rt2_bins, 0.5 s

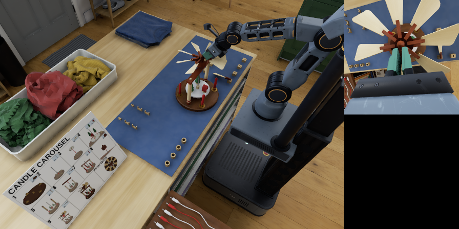R 417 48 319, 55 1 -84, -1 -100 -2, 7. Base. Camera 66 910 1083, 32 -50 -81, -84 -54 0

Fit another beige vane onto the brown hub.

0 128 128 122 126 125 130 255 128 128 128
